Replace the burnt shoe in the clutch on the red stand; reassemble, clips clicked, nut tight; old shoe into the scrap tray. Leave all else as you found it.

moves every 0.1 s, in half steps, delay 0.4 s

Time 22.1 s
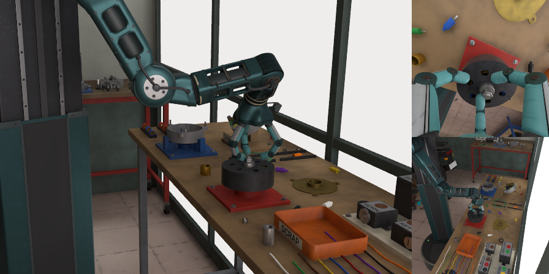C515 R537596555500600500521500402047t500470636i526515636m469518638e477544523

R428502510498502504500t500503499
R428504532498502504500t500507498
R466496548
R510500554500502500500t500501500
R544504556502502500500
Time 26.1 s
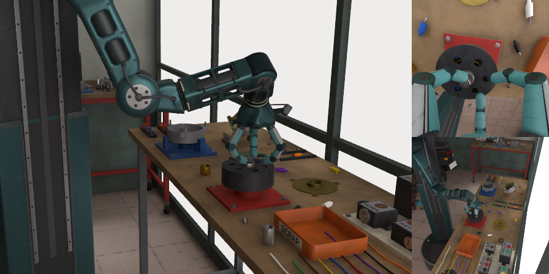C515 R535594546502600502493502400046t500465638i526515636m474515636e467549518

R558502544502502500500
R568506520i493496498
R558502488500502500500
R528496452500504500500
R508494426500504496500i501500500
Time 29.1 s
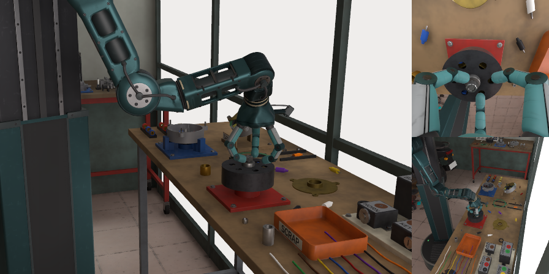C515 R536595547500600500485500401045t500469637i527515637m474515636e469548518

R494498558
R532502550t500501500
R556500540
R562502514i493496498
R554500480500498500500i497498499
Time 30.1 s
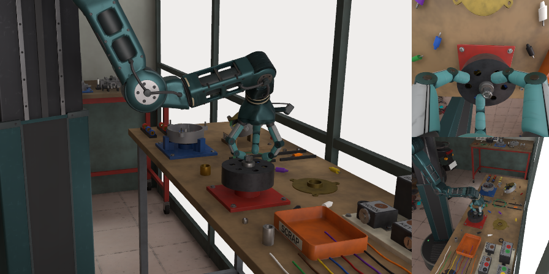C515 R537595555499600500486500401048t500470637i526515636m468518638e472547521

R434504532t500503498
R442504550t500506497
R484496556
R526498548t500501500
R560502540
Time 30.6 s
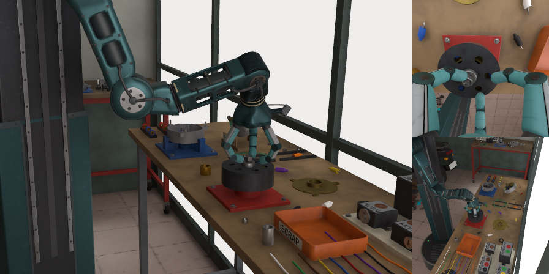C515 R528595550500600500485500401044t500469637i526515636m474515636e462550518

R570504518t500499500i493496498
R558504486
R526498452i499499500
R504496426
R480498426m506496498
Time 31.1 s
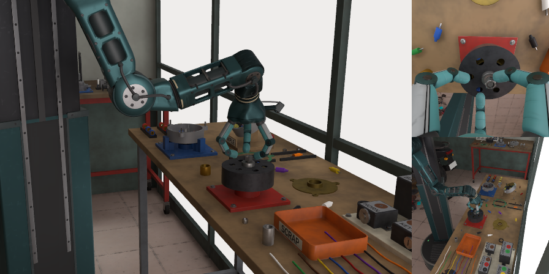C515 R537595557499600500486500401044t500470636i527515636m473515637e469547522

R458502456
R446502500m501499499
R434506534t500505499
R444506552t500508498
R484496556
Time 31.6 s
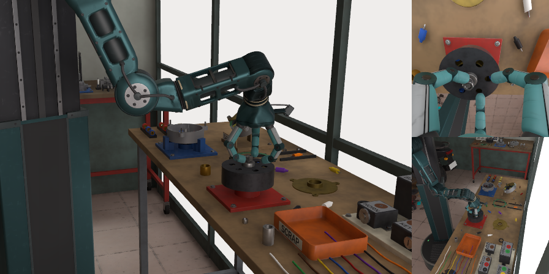C515 R535594545502600501485502401046t500465637i526515637m474515636e467549518

R526498546t500501500
R560500540t500499500
R570504518i493496497
R558504486
R526498452i499499499
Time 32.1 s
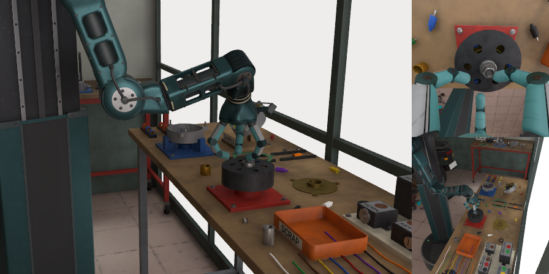C515 R527594555501600500484500401047t500471636i532519638m474515636e463550520

R504496426
R480498428i501500501
R458502456
R446502500
R434504534
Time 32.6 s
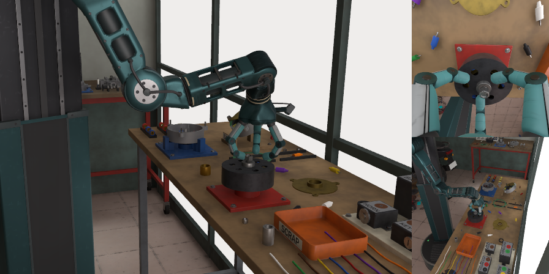C515 R537594551500600500485500401045t500470636i526515636m471517637e471547520

R436504554t500506498
R476496556t500504499
R524498546t500501500
R560502538
R578500524t500499500i493496497
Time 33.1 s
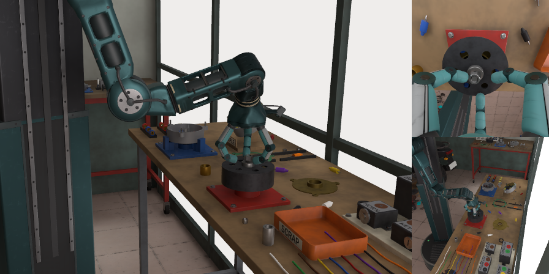C515 R527595552500600500485500401044t500469636i526515637m474515636e461551518

R562504490i496497498
R528498456i499499499
R504496432
R484498446m506496498
R468502494i500500501
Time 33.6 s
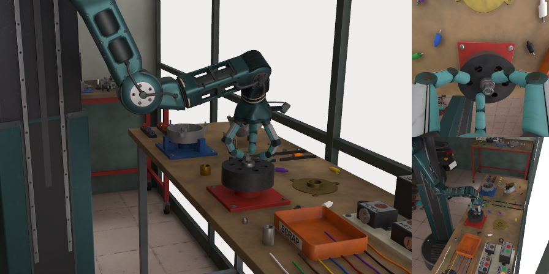C515 R537595558498600500486500401046t500470636i526515636m471517637e471547522

R476504520m501499500
R488502522
hold
hold
hold
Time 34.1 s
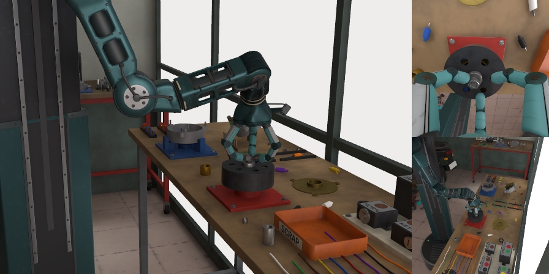C515 R533595551500600501486501401043t500470636i526515637m474515636e467549519

hold
R504502498
R506502500
R506502500
hold
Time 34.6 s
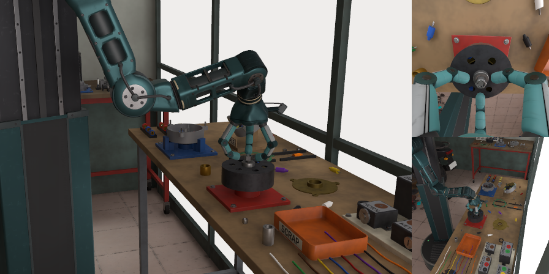C515 R532594552500600500486500401043t500470636i526515637m474515636e467549520

hold
hold
hold
hold
hold
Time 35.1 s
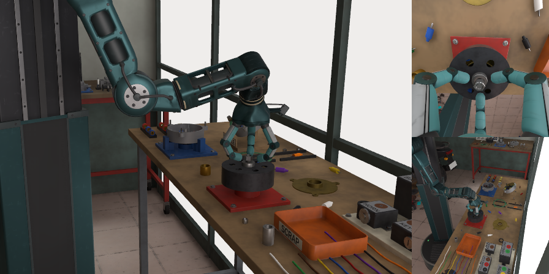C515 R533595552500600500486500401043t500470636i526515637m474515636e467548520

hold
R498500500
R498500502
R498500504
hold
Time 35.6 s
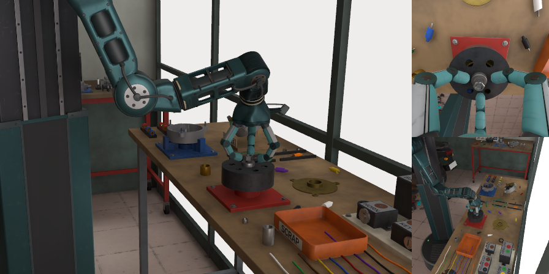C515 R534595552500600500486500401043t500470636i526515637m474515636e467548520

hold
hold
hold
hold
hold
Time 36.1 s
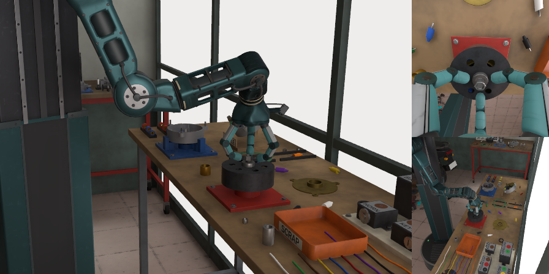C515 R533595552500600500486500401043t500470636i526515637m474515636e467549520

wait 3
R498500500500496500500t500505500i495497499m504498500
R496500500500492500500
Rt500505500i495497500m504498500
Rt500503500m503498500
Rt500500499i498499499m503498499
Rt500505497i491495495m509495495
Rt500502500i497498500m503498500
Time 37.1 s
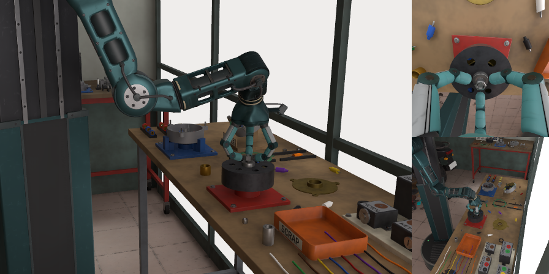C515 R533595552500600500489500401034t500474636i522512636m477513636e467549520

Rt500503501i497498501m503498501
Rt500502502i498499503m501499503
Rt500503501i497498501m503498501
Rt500504500i496498500m504498500
Rt500505500i499500500m504498500
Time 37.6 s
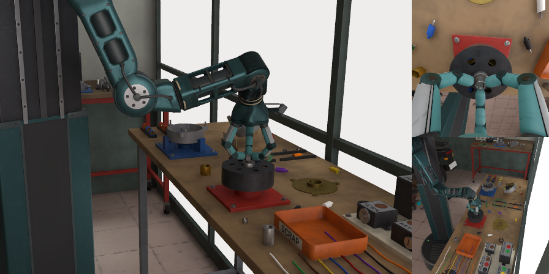C515 R533595552500600500489500401023t500478636i516509636m483510636e467548520

Rt500504500m499500500
R500500500t500504501m499500500
Rt500502499i495497497m505497497
Rt500507495i487493491m513492491
Rt500509492i484491487m517490487
Ri485492489m515491489
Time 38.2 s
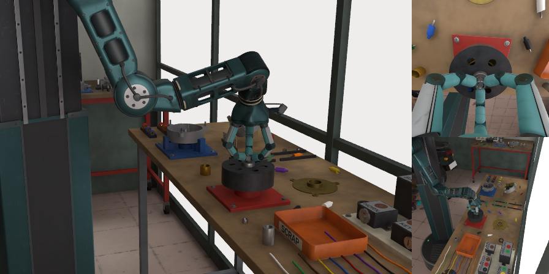C515 R533595552500600500489500401017t500484637i515509637m485509637e467548520

hold
R500494500
R500486500
R500478500t500509493i484491487m516491487
R498470494500504498500t500511492i482490485m518490485
R492468468500518498500t500512490i481490483m519489483
R482476436500536500500t500513490i480489482m520489482
R474488412500552500500t500510492i484491486m516491486
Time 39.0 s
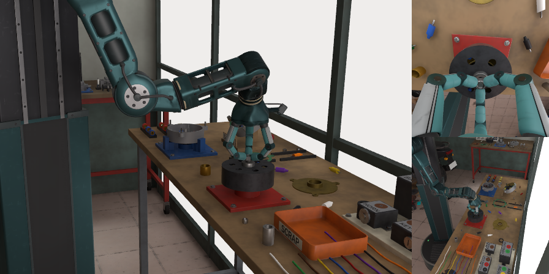C515 R533594552500600500489500401013t500485636i513508637m487508637e467548520

R470498398500558500500t500509493i484492487m516491487
R468502392500562502500t500511492i483491485m518490485
R468508396498560502500t500512491i481490483m519489483
R472534412498552500500t500513490i480489482m520489482
R480566434498540500500i480489482
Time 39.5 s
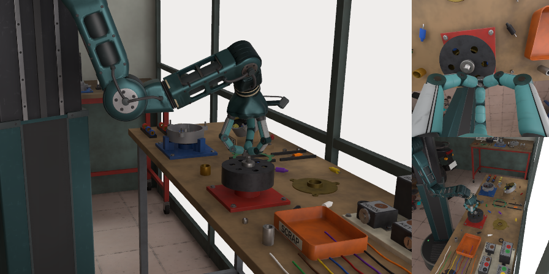C515 R529588539501600500463501407013t500485636i513508637m487508637e458552515

R488592462498524500500i480489482
R496604486
R500598498
R500584500
R500560500
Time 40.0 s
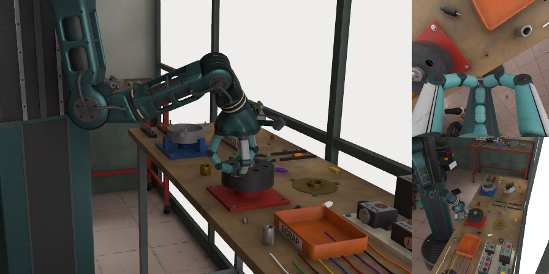C515 R522597517500600500426500433013t500485636i513508637m487508637e444554512

R500538502
R500516500t500512491i482490484m519490483
R498510500t500509493i484492487m516492487
Rt500511492i483491486m518491486
Rt500512491i481490484m519490484
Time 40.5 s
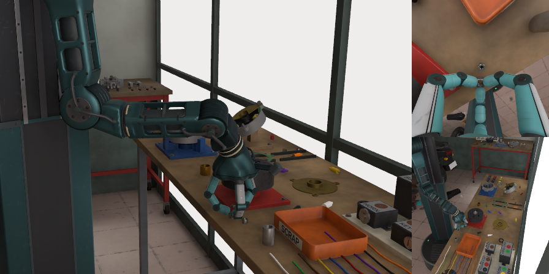C515 R522618516500600499425500434013t500485636i513508637m487508637e443554512

R502502500500500500500t500513490i480489483m520489483
Ri480489483m520489483
Ri480489483
Ri480489483
hold
R500500500
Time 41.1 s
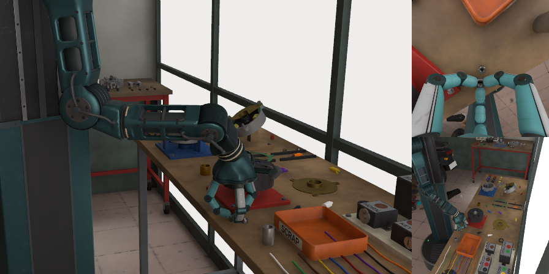C515 R522619516501600499425500434013t500485636i513508636m487508636e443554512

hold
hold
hold
hold
hold
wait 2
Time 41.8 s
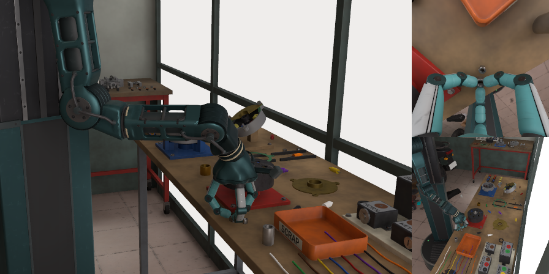C515 R522619516501600499425500434013t500485636i513508636m487508636e443554512

Rt500511492i482491486m518491486
R498504500t500505497i492496495m508496495
R498508500500500502500t500499500i500500501m500500501
Ri501501500m499501500
Rt500498500i502501500m498501500
R498508502t500497500i503502500m497502500
Rt500494500i505503500m495503500
R498502500t500491501i508505500m493504500
Rt500494500i506503500m495503500
Rt500497500i503502500
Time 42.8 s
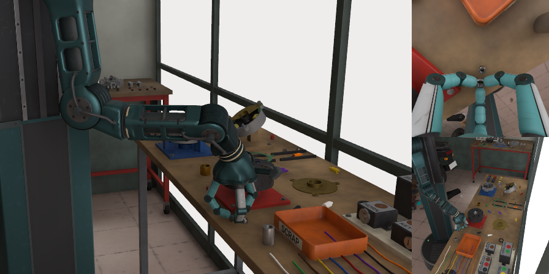C515 R522619516500600499425500434017t500483636i515509636m485508636e443554512

hold
Rt500500501
hold
hold
R500496500
R500480500
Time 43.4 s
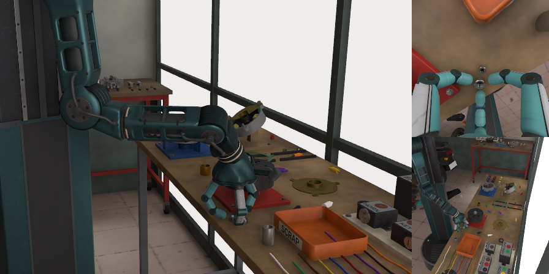C515 R522620516500600499425500434032t500476636i521512636m479512636e443554512

R500460500
R500448500
R500450500
R500466500
hold
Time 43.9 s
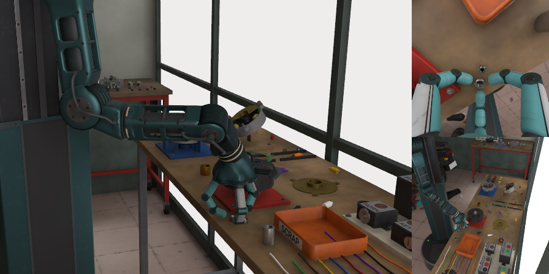C515 R522617516500600499425500434032t500476637i521512636m479512636e443554512

R500498500
hold
R500498500t500498500i501501500m498501500
R500476500t500493500i506504500m493504500
R500444500t500489505i511506507m489506507
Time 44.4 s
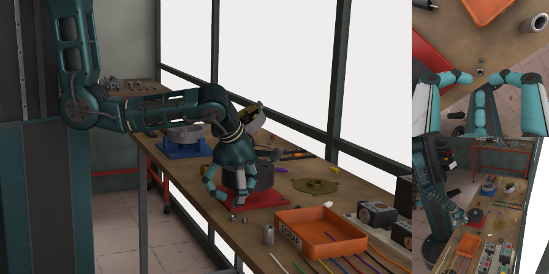C515 R522609516500600499425500434032t500476637i521512636m479512636e443554512

R502414502t500486511i515508514m485508514
R502396506500496500500t500483514i513507513m487507513
R510410534500478500500t500481511i516509510m484509510
R520440570500456502500t500481505i516509504m484509504
R530472600500438502500t500481502i517510502m483510502
R534490610500432502500t500481500i517510500m483510500
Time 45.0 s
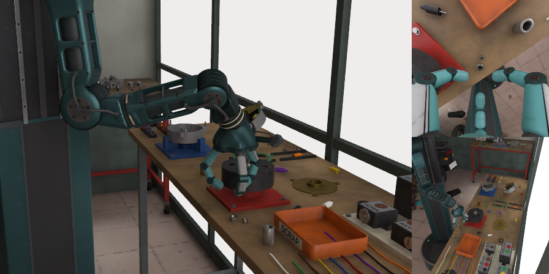C515 R522593516501600499426500433065t500460647i536521648m464521648e445554512

R534504614502430500500t500482500i517510500m483510500
R532512610502432500500t500482500i516509500m484509500
R524528584502448500500t500485500i513508500m487508500
R514544552502468500500
R506538522502486500500
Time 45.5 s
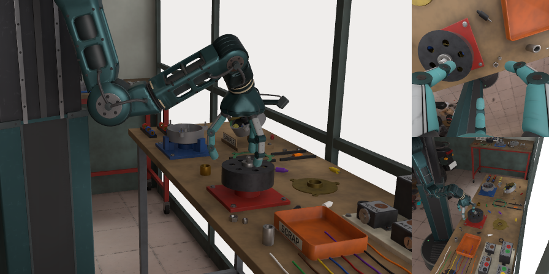C515 R528585537500600499462499408116t500433653i557533653m443533653e462551516

R502518504
hold
hold
R498518500
R500536500
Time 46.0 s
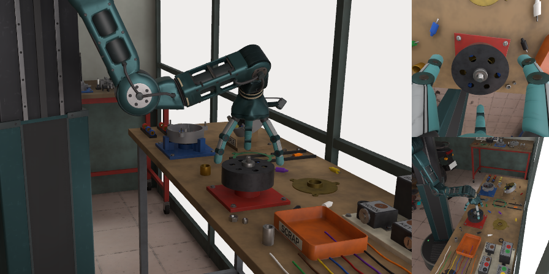C515 R533592552500600499494499400148t500415653i573542653m427542653e469548520

R500546500
R500540500
R500526500
R500510500
hold
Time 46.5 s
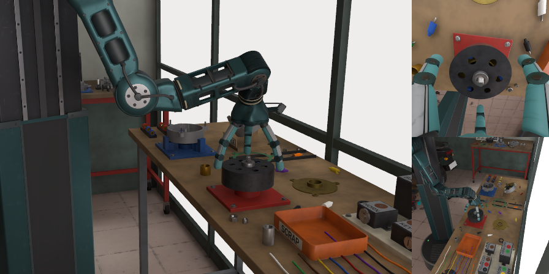C515 R533597552500600500494500400148t500415653i573542653m427542653e468548520

hold
Rt500506500i496497500m504497500
hold
hold
Rt500503499i497498499m503498499
Ri496498500m504498500
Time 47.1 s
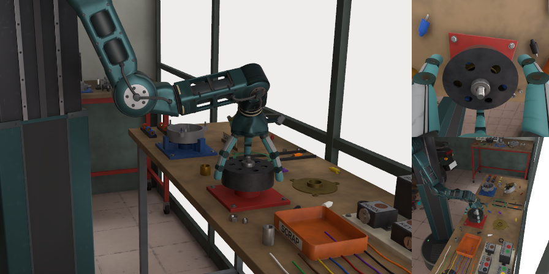C515 R533602552500600500494500400143t500421653i569540653m431540653e467549520

Rt500502500i496498500m504498500
Rt500503500i496497500m504498500
Rt500503500i496498500m504498500
Rt500503500i496498500m504498500
Rt500503500i496498500m500500499
Rt500503500i501500500m499500500
Rt500503500
Rt500504501i492495502m509495502
Rt500516502i475486502m525486502
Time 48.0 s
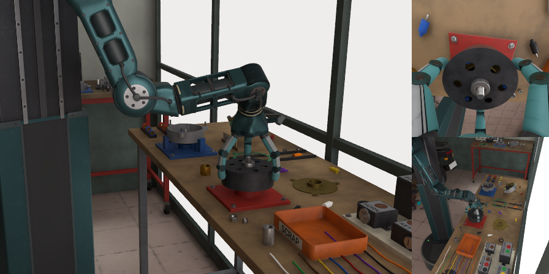C515 R533602552500600500494500400129t500427653i562536652m436537652e467549520

Rt500528501i461478498m539478498
Rt500531500i459476496m541476496
R500488500
R500470500
R500438502
R498406502i460476496
R484396520
R462416548
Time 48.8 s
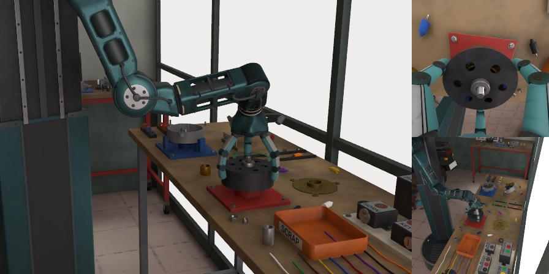C515 R533600552500600500494500400124t500430653i561535653m439535653e467549520

R442448574
R432476588
R428492594
R426496594
R432512586
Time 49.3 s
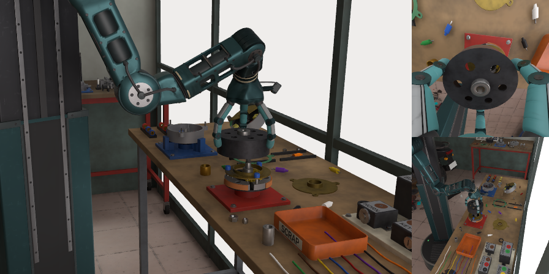C515 R527581561501600500494500400124t500430653i561535653m439535653e467548523

R442536574
R458568552
R478594526i460476496m540475497
R494602504i460476496m540475497
R502596496i460476496m540475497
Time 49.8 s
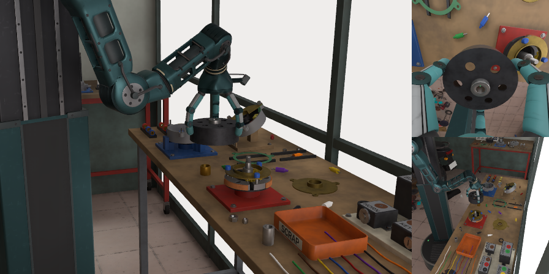C515 R510584584501600499494499400124t500430653i561535653m439535653e459550529

R502574496i460475496m540475497
R502546498i460475496m540475497
R500522498i460475496m540475497
Ri460475496m540475497
R500498498i460475496m540475497
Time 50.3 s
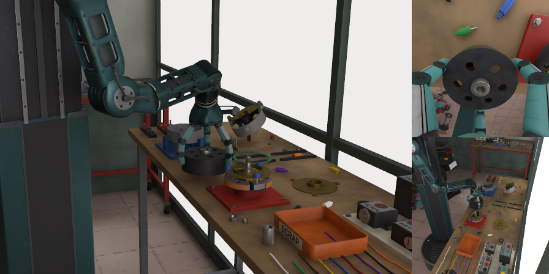C515 R507608587500600499494499400124t500430653i561535653m439535653e455551527

Ri460475496m540475497
Ri460475496m540475497
R500500500t500515501i480487501m521487501
Rt500501500i500500501m500500501
Rt500499500i501500500m499500500
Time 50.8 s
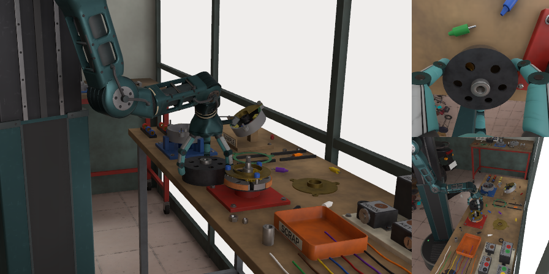C515 R507611587501600500494500400124t500430653i561535653m439535653e455551527

Rt500499500i501501500m499501500
Rt500498500i501501500m499501500
Rt500498500i502501500m498501500
Rt500491500i508504500m493504500
Rt500489500i509505500m491505500
Rm493504500
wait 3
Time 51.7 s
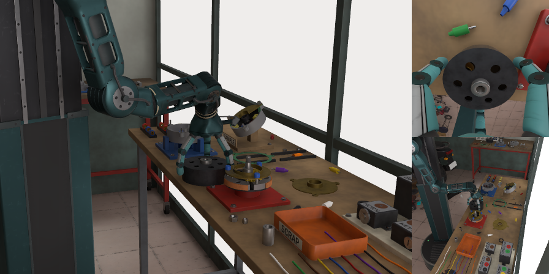C515 R507611587501600500494500400148t500418653i571541653m428541652e455551527

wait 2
R500498500
hold
R500486500
R500464500
R500448500
R500446500
R500460500
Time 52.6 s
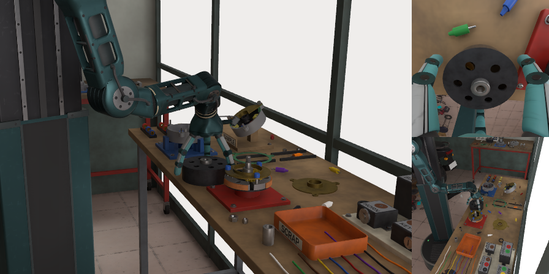C515 R507610587500600500494500400148t500415653i573542653m427542652e455551527

R500480500
hold
hold
R500474500t500503500i498499500m503499500
R502448498t500509500i493496500m507496500
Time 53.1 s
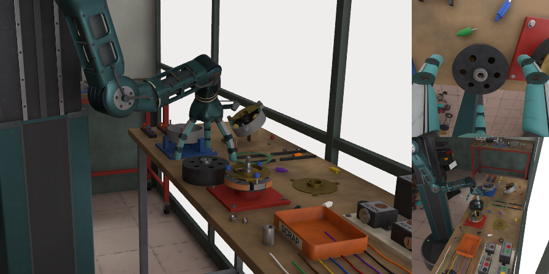C515 R507600587501600500494500400148t500415653i573542653m427542653e455551527

R512428484500508500500t500512500i490494500m510494500
R524430466500518500500t500510499i491495499m510494499
R542452444500530500500t500508499i492495499m509495499
R556480426500538500500t500505500i491495500m510494500
R564498416498544502500t500505500i490494500m511494500
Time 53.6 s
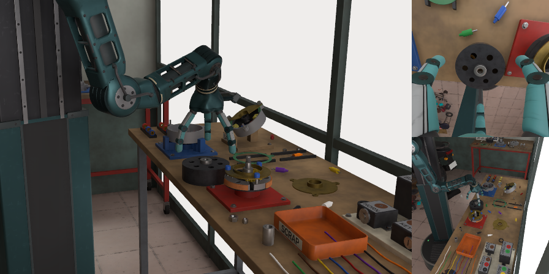C515 R509589585501600500490500400132t500426653i564537653m435537653e456551528

R566500414498544500500t500506500i490494500m511494500
R564500416500544500500t500507500i490494500m511494500
R560500420500542500500t500508500i490494500m511494500
R550500434498536500500t500508500i490494500m511494499
R540500450498526498500t500509500i490494497m510494495
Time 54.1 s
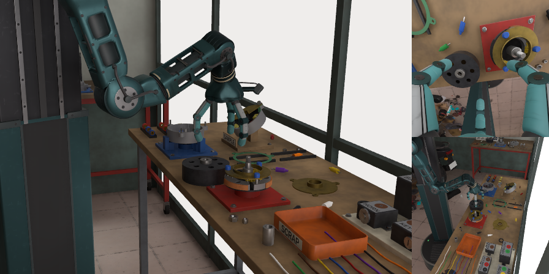C515 R523585565500600500457500410104t500435652i551529653m450529652e459551524

R522500472498514498500t500509500i490494492m510494490
Rt500509500i490494488m511494485
Rt500510498i489494487m510494489
Rt500512493i490494491m510495494
Rt500512489i491495495m509495498
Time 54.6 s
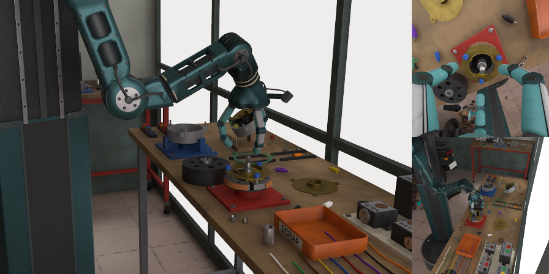C515 R533585552500600500437500423074t500447653i537521650m465520648e462550520

Rt500512486i492495498m505497499
Rt500511490i495497499m505497499
Rt500509495i495497500
Rt500507498m503498500
Rt500506499
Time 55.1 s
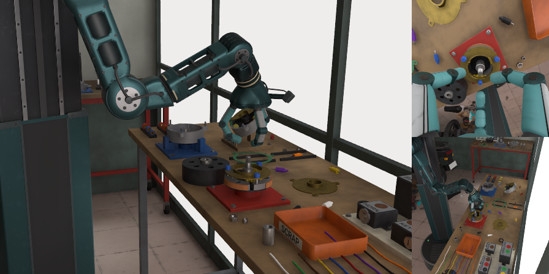C515 R533585552500600499437500423041t500465642i523513637m479512637e462550521

Rt500505500
Rt500502500i499499499
R492502500i500500499
R480506502t500501499i498499499m502499499
R472510504502502500500t500506497i493496496m508496495
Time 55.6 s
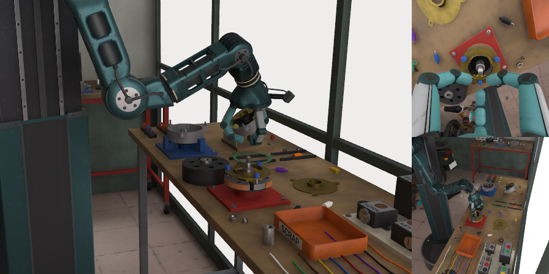C515 R533585552500600499437500423026t500477636i518510637m482510636e462550521

R470512506t500503500i500500501m499500500
R472512506t500501501i502501501m498501501
R474516504
R476518504
R478520504
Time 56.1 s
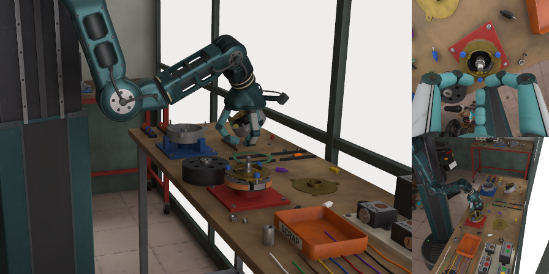C515 R528586553501600500436501423017t500481635i514508634m487508634e457552520

R482524502
R484526502
R488528502
R492530502500502500500
R496532500
